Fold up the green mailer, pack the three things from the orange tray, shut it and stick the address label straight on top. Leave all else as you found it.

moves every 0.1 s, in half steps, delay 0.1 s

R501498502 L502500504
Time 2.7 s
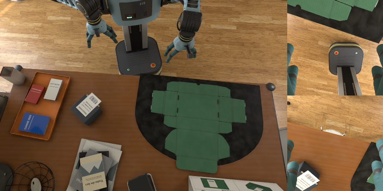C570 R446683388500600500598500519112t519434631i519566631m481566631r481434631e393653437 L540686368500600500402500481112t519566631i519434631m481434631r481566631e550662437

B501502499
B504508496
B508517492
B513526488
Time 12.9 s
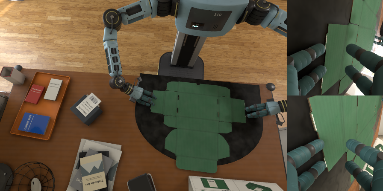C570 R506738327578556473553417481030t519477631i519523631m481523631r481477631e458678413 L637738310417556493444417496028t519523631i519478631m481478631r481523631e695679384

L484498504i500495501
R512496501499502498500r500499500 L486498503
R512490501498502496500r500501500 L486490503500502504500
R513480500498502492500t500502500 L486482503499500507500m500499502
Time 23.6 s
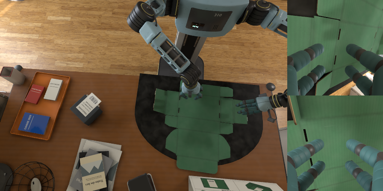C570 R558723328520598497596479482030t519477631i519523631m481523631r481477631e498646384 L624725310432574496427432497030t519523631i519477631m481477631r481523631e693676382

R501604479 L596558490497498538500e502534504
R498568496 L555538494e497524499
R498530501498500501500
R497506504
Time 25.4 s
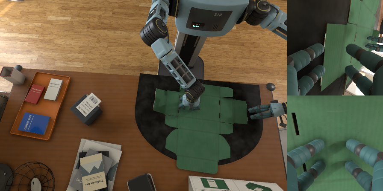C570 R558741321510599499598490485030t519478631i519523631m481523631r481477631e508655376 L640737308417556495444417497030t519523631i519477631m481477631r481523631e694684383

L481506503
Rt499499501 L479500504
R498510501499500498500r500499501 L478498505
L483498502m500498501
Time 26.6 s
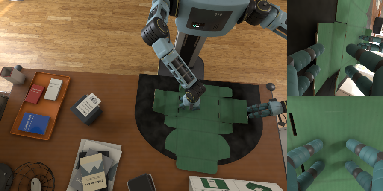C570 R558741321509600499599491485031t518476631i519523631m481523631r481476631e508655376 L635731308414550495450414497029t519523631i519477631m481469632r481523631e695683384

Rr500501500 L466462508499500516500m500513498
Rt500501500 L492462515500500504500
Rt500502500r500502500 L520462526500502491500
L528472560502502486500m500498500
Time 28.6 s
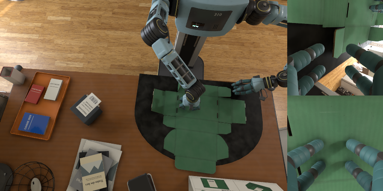C570 R558741321509600499599491486031t518476631i519523631m481523631r481477631e508656376 L623736343420560501440420501029t519523631i519477631m481477631r481523631e705681406

L461512506500498500500
Rr500498500 L454502507500500504500
L454484507499500512500
L459464507499500516500
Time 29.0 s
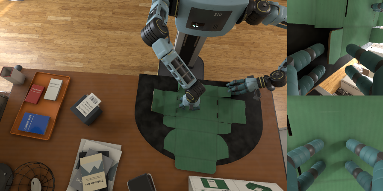C570 R558741321509600499599491486030t519477631i519523631m481523631r481477631e508656376 L617738344419559500441419500029t519523631i519477631m481477631r481523631e704682403

L462450508500500518500
L455444509499500516500
Rt500502500 L442450509500500509500
L429462511501500502500e489494465
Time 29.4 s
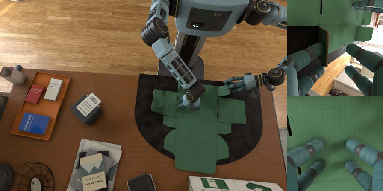C570 R558741321509600499599491486030t519477631i519523631m481523631r481476631e508656376 L610730345414551500449414500030t519523631i519476631m481476631r481523631e704682403

L420482511499500494500e484494450
L419500512500500487500e476492440
Rr500500501 L425520511499500480500m500502500e472494436
L437532507500500478500e467492434
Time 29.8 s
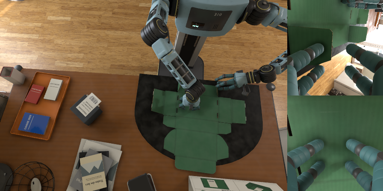C570 R558741321509600499599491486030t519477631i519523631m481523631r481477631e508656376 L597727347417555500445417500030t519523631i519476631m481476631r481523631e701681395

L450542507500500478500
L465546506499500480500
L479532504
L490516503499500494500
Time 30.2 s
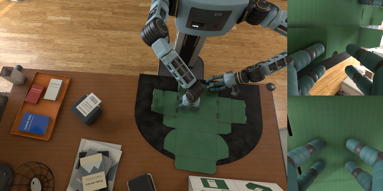C570 R558741321509600498599491485030t519477631i519523631m481523631r481477631e508655376 L588734348424565500435424500030t519523631i519477631m481477631r481523631e695680385

hold
hold
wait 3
L500502500
L502502499
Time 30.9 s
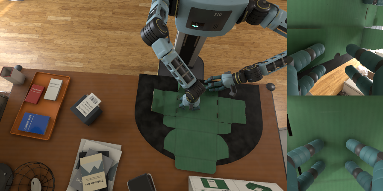C570 R558741321509600498599491485030t519477631i519523631m481523631r481477631e508655376 L588736348425567500433425500029t519523631i519477631m481477631r481523631e694680383

Rt500501501
hold
Li500499501
hold
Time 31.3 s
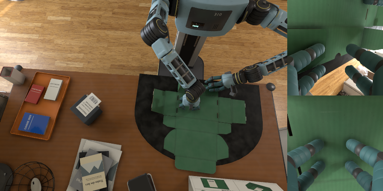C570 R558741321509600498599491485030t519477631i519523631m481523631r481477631e508655376 L588736348425566500434425500029t519523631i519478631m481477631r481523631e694680383

Li500498501
Li500498500
Rt500501500e490514498
Re472540494
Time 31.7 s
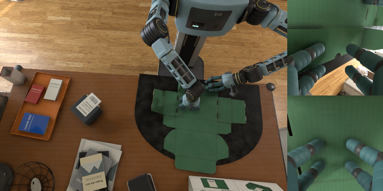C570 R558741321509600499599491485030t519477631i519523631m481523631r481477631e508655376 L588736348425567500433425500029t519523631i519477631m481477631r481523631e694680383

Re458564492
Re453586490
Re458594492
Re466598495
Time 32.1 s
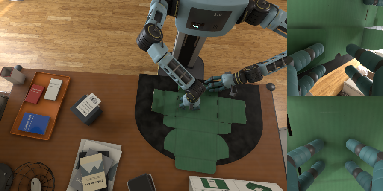C570 R558741321509600499599491486030t519477631i519523631m481523631r481477631e503663375 L588736348425567500433425500030t519523631i519477631m481477631r481523631e694680383

Re473600500 Le497498499
Re482604505
Re492602506
R496490502e496574506 L507478501500500496500
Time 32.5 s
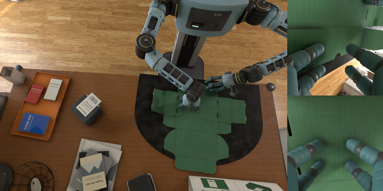C570 R558741321509600498599491486030t519478631i519523631m481523631r481477631e498679375 L588736348425567500433425500030t519523631i519477631m481477631r481523631e694679383

R492456502e494528505 L520446499499500489500
R490422503 L529420496499500476500
R488400506t500499500 L536410495497500459500
R482406522492500502500 L536424495489498447500i500501500
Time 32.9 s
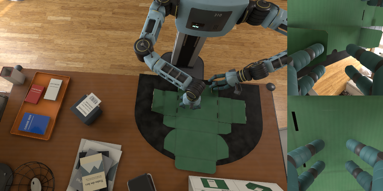C570 R557733321510599498598490485029t519478631i519523631m481523631r481476632e497686376 L592727347431572500428431501031t519523631i519476631m481477631r481523631e695676385

R476418541483500506500 L532446493478496444500i500501500
R472444564471500510500 L525472492467496447500
R469470581464502514500 L521488492459498449500
R470490591458502515500 L519500493454498454500
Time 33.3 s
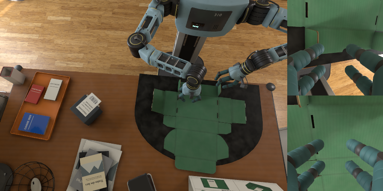C570 R554721326507599490599491486030t519477631i519523631m481523631r481476632e490680378 L597719346454588491411454505030t519523631i519477631m481477631r481523631e693668383

R471502598456502515500 L518504491452498455500
R474506599456500515500e463588537 L518506491452498455500e460462469
R473508597457500517500e489646535 L518506491452498455500e451460464
R475506575466504513500e506644529 L512504494462500465500e457468472
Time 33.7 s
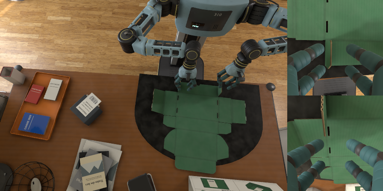C570 R548719343497592461599498488030t519477631i519523631m481523631r481476632e479681386 L602720344482591463402486513030t519523631i519477631m481477631r481523631e688662378

R482502545e507582519 L507502496476500479500
R494500519492504502500
hold
hold
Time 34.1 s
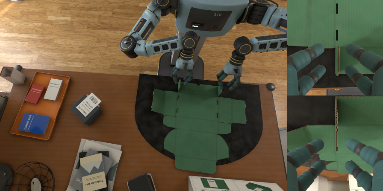C570 R545720350493587451599500486030t519477631i519523631m481523631r481476632e479700389 L603720342493586450401500514030t519523631i519477631m481477631r481523631e682658375

hold
hold
hold
L499498503
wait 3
R499524503t500506500i500495500m500495500r500506500 L499522503t500495500i500505500m500506500r500494500
R499546503 L499546503
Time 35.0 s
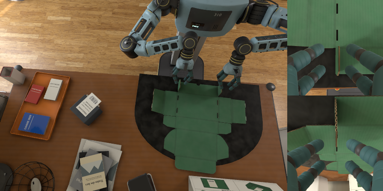C570 R546720350493587451599500486030t519477631i519523631m481523631r481476632e479700389 L604720342493586450401500514030t519523631i519477631m481477631r481523631e682658375

R499564503t500506500i500495500m500495500r500507500 L501564502t500495500i500505500m500506500r500494500
R501564502t500506500i500495500m500495500r500507500 L501564502t500495500i500505500m500506500r500494500
R501546502t500506500i500495500m500495500r500507500 L501546502t500495500i500505500m500506500r500494500
Rt500506500i500495500m500495500r500507500 Lt500495500i500505500m500506500r500494500
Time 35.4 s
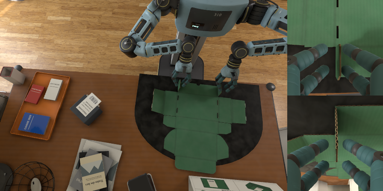C570 R546729350493587451599500486017t519484631i519518631m481518631r481484632e478703392 L604729342493586450401500514018t519517631i519483631m481484631r481517631e681662372

Rt500506500i500495500m500495500r500507500 Lt500494500i500505500m500506500r500494500
Rt500506500i500495500m500495500r500507500 Lt500494500i500505500m500506500r500494500
Rt500506500i500495500m500495500r500506500 L501498502502500499500t500494500i500505500m500506500r500494500
R499498498504500500500i500495500m500495500r500504499 L499498498504500500500t500494500i500505500m500505500r500494500
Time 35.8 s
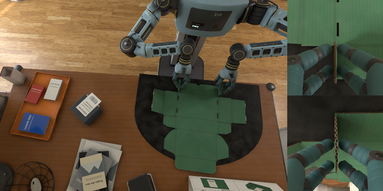C570 R546732350493587451599500486005t519491632i519513631m481513631r481491632e478705393 L604732342493586450401500514007t519511631i519488631m481490631r481511631e681663371

R497496490520500499500t500502499i500499500m500499500 L499494489521500496500t500498500i500505500m500501499r500499499
R496492479538500494500t500512493i500483491m500483491r500518490 L498492479538500494500t500494497i500510496m500511495r500489495
R496488471550500493500t500522486i500468479m500469479r500532478 L496488471550500493500t500484490i500525484m500528483r500473483
R495488469556500492500t500528480i500460468m500460468r500540466e526476467 L494488467557500493500t500474482i500537471m500539470r500461470
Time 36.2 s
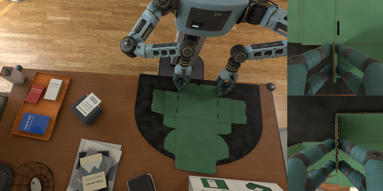C570 R545731349494591459599501486000t519495631i519510631m481510631r481495631e479704392 L604732341495591459401501514000t519506632i519491632m481492632r481508632e680662371

R497490468558500491500m500462469r500539467e524460463 L493492468557500493500t500473481i500539468m500540466r500460466
R496494471558500491500t500526482m500462470e522450464 L494494470557500493500t500474482i500538469
R495498469558500491500e525446465 L494498470557500493500r500461467
R495500469558500491500r500538468e535446462 L494500470557500493500
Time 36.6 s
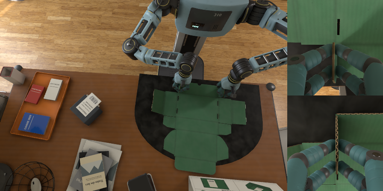C570 R545730344498600492599500486000t519496630i519508631m481508630r481496631e483698386 L603730336499600492401500514000t519505630i519493631m481494631r481506631e674662367

R495504469558500491500e544452462 L494504467556500492500
R494508467556500492500e556456460 L494508467556500492500
R494512467556500492500e570460460 L494512470556500492500
R494512470553502493500e581468461 L494514471555498493500
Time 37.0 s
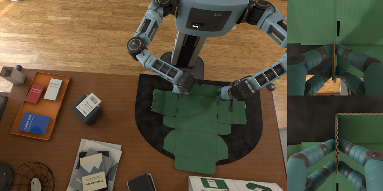C570 R544730339504596526599500486000t519496630i519508631m481508630r481496631e490690379 L602731331504597526401500515000t519505630i519493631m481494631r481506631e662666360

R495508482536502495500e559476475 L495510482536498495500
R497504495513502498500e521480492 L498504496512500496500
R501496511481500503500e469468509 L502498513482500500500
R502490526461500506500e434464524 L505492527459500503500
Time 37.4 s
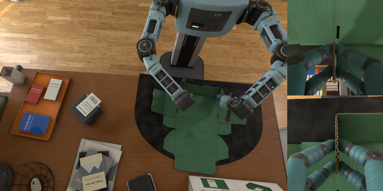C570 R544732335507587549599500486000t519496630i519508631m481508630r481496631e500684374 L601732327506587549401499514000t519505630i519493631m481494631r481506631e650671356

R504488534448500508500e419464534 L506490535445498507500
R506490538444500508500 L506490538441498507500
R506492538443500507500 L506494538442498509500
R504494534447500507500 L504494534445500507500
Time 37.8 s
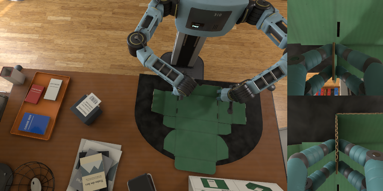C570 R544730339503597523599501486000t519496630i519508631m481508630r481496631e488678380 L602731331504597523401500514000t519505630i519493631m481494631r481506631e663665361

R504496525463500503500 L504496525462500506500
Lt500475483
hold
hold
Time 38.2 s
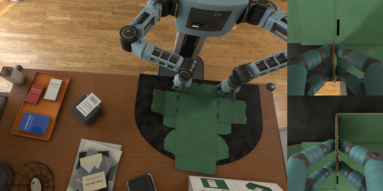C570 R545730343500600498599500486000t519496630i519508631m481508630r481496631e480676385 L603730335500600498401500514000t519505630i519493631m481494631r481506631e672662366

hold
hold
hold
R500498504
R502498504
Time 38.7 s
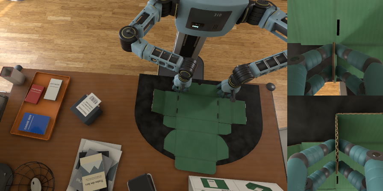C570 R545730343500600499599500486000t519496630i519508631m481508630r481496631e480676385 L603730335500600499401500514000t519505630i519493631m481494631r481506631e672662366

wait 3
Rt500514493i500477487m500478488r500522487 L499500503498500501500t500487493i500522487m500523486r500478487
Rt500499500i500499500m500501500r500501500 Lt500501500i500501500m500499500r500499500
R499498503498500501500t500498500i500502500m500502500r500498500 Lt500502500i500498500m500498500r500502500
R499492503t500496500i500504500m500504500r500496500 L499492503t500503500i500496500m500496500r500504500
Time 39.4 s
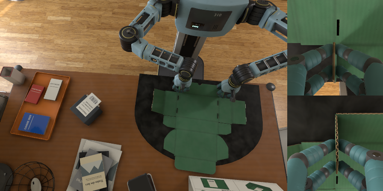C570 R545730343500600499599500486000t519495631i519509631m481509631r481495631e480676385 L603730335500600498401500515000t519506630i519492631m481493631r481507631e672662366

R499462503t500489499i500510499m500509499r500488499 L501462502498500501500t500510500i500490499m500489499r500510499e501480506
R496430496496502497500t500483500i500516499m500516500r500481499 L502430495497498504500t500517500i500484499m500483499r500516499
R478424462493510481500t500487500i500510500m500510500r500486500 L509424455497490520500t500513501i500489500m500488500r500512500
R457442419488518463500i500504500m500505500 L517442410499482538500m500494500
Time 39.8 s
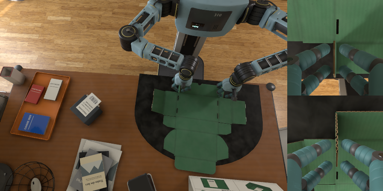C570 R545725343500600497599500486019t519484630i519519631m481518631r481485631e480674385 L603725335499600497401500514018t519517631i519483631m481483631r481516631e673659367

R439470380485526447500 L525468368500474554500t500501500
R429488359481530440500 L530488346499470561500
R423498353480532438500 L532498338497468564500
R422502356479534437500 L535502339496468567500
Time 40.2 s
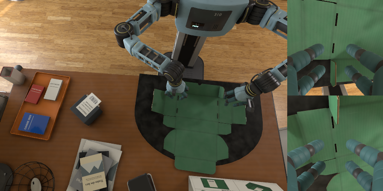C570 R537717326525596489593473474030t519477631i519523631m481523631r481477631e474676389 L605717316473596496404473501030t519523631i519477631m481477631r481523631e677664369

R421516367476532436500 L537516351497470569500
R424538386475528437500 L539538368495472570500
R428582424472520436500 L547582407491480570500
R434612462470512441500 L551612445488488564500
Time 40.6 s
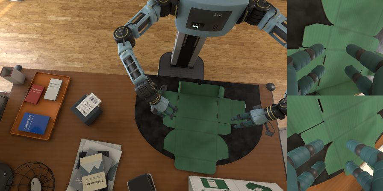C570 R525719302555579471570438465030t519477631i519523631m481523631r481477631e473685391 L610719289439578489423438486030t519523631i519477631m481477631r481523631e676675366

R453596490477508460500 L543596478489492544500
R476554501486504480500 L522554495
L508518503
hold
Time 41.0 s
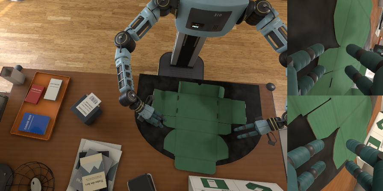C570 R516733296571557459549418471030t519477631i519523631m481523631r481477631e472698396 L617734282420557481445418486030t519523631i519477631m481477631r481523631e676690367

L499500503498500501500
hold
R499500503
R499500503 L499500503
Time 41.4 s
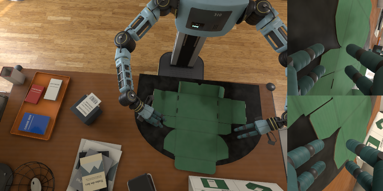C570 R516734296571556458549417472030t519477631i519523631m481523631r481477631e472699396 L617734282419556480446417487030t519523631i519477631m481477631r481523631e676690367

R503510501 L498510501
R506522499500502500500 L495522498
R508526498 L492526497500502500500
R509522500 L490522498
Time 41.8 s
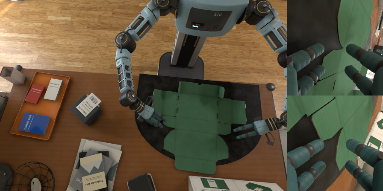C570 R517735296571556458549417472030t519477631i519523631m481523631r481477631e472699396 L616736282419556480446417487030t519523631i519477631m481477631r481523631e676691367

R512512501 L487510502
R519504502 L482502505
R522500500 L479500506e495492494
R521498498 L479500506e496494496
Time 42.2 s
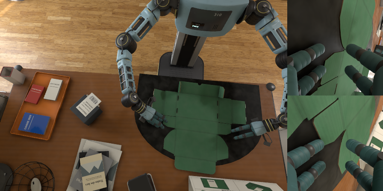C570 R519738296571556458549417472030t519477631i519523631m481523631r481477631e473700396 L614738281419556481446417487029t519523631i519478631m481478631r481523631e674692366

R515498499 L484500504i500499501m500498500
R513496500t500500501 L487498505
R513490500498500496500t500502501 L487490505500500504500
R513478500496500493500 L485480505499500507500m500501501
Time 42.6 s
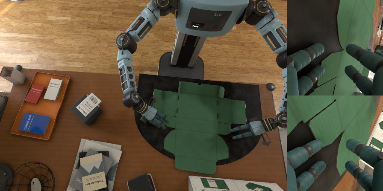C570 R520738296571557458549418471032t518474631i519523631m481523631r481477631e474700395 L613738282420557481445418488030t519523631i519477631m481475630r481523631e673691366

R518468500495500489500t501504500 L483468506499498512500
R521460501493500486500t501507499 L480462505498498514500m500506501
R525458501492500484500t501509499 L475458508497500517500m500512500
R532460502491500482500t502511499 L469458509497500520500m500518499
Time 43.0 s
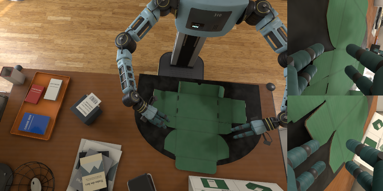C570 R521732295573553457546415474035t518471632i519523631m481523631r481477631e473700396 L612733282418553480448415488030t519523631i519477631m481462632r481523631e675690366

R542464499491500482500t502510499 L460460509497500520500m500523498
R538472496495502485500 L459466507498498519500m500526497
R499492498501502497500t501494502 L495486498502498504500m500521496
R457510504508502512500t500491503 L538506492504498489500
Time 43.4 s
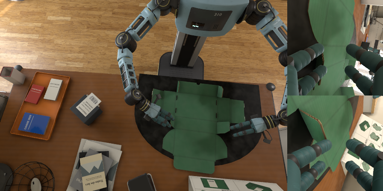C570 R526726295577546455540411477019t519488628i519523631m481523631r481477631e473700396 L608727283414546480455411490030t519523631i519477631m481480631r481523631e676690367

R439532508510500520500t500492502 L561530492505498479500m500497500
R447548511509500518500t499495501 L554546495503500480500m500491502
R468542507506500512500 L530542498503500487500m500490502
hold
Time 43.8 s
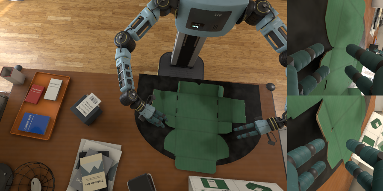C570 R518732296572554458547416473029t519477631i519523631m481523631r481477631e472699396 L616732281418554481447416487030t519523631i519477631m481482630r481523631e676689367

L504506500
Lm500498500
R500498504 L502498504
hold
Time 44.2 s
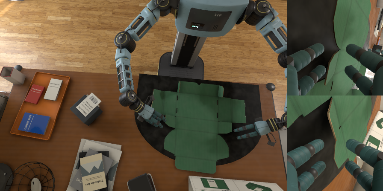C570 R517734296571556458548417472030t519477631i519523631m481523631r481477631e472699396 L617734281419556481446417487030t519523631i519477631m481477631r481523631e675690366

hold
R535468494512498519500 L497502504501500497500
R572442491523496540500 L497504504
R604436501529490557500 L497506504501500497500
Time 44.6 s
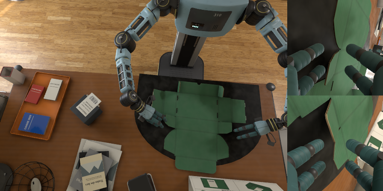C570 R519732296569561461553421469030t519477631i519523631m481523631r481477631e472698395 L616734281420556481445417487030t519523631i519477631m481477631r481523631e675690366

R613458524527484562500 L498506505501498497500
R609486555523476562500 L496506506500498496500
R599506580521468559500 L495506507
R591516595520464557500 L496506504500500496500
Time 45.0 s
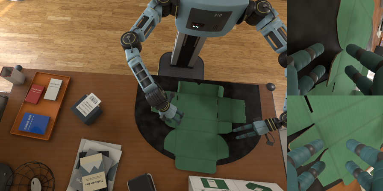C570 R537726301545587478580450466030t519477631i519523631m481523631r481477631e481685384 L616736282421558481444418486030t519523631i519477631m481477631r481523631e675690366

R588524599519462555500 L494506505500500496500
R581544589517464547500 L496506504502500495500
R567564576514470540500 L496506506
R541570549511480526500 L496506506501498497500
